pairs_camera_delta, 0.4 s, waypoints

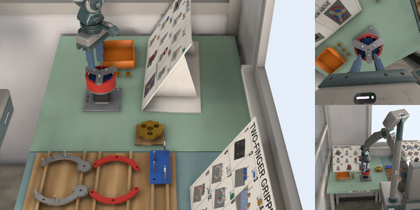R -196 -137 1664, 1 76 65, -50 56 -66, 36. Base. Camera 1104, 0 -77 -64

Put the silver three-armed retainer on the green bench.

position x=-3 y=+21 z=+14 | base forward=+0 left=+0 turn_left=+0.0
